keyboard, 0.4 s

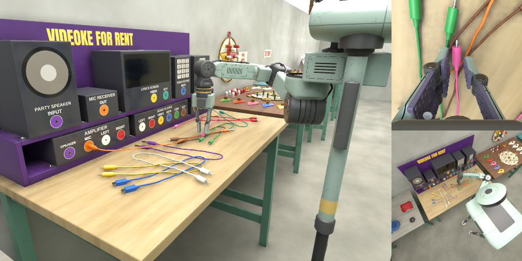R 32 332 1067, -1 100 -2, -96 0 27, 20. Base. Camera 369, 0 31 95, 100 -1 0

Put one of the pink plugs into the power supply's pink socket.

> d1 f14 s1
